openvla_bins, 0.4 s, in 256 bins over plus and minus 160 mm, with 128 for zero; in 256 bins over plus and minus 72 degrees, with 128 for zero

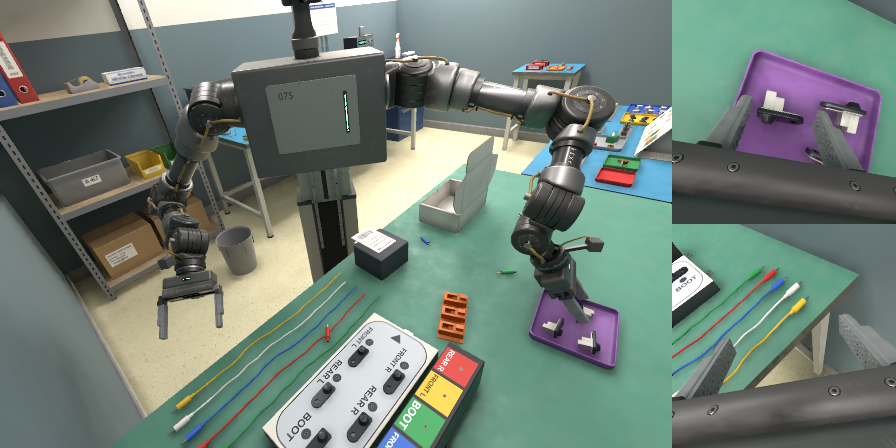R -321 231 717, 21 88 -42, -98 18 -9, 110. L 550 183 722, 61 78 13, -52 52 -68, 66. Base. Camera 645, -11 -83 -54

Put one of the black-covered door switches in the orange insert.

128 128 128 128 128 128 255 130 139 136 128 128 128 152 128 128 128
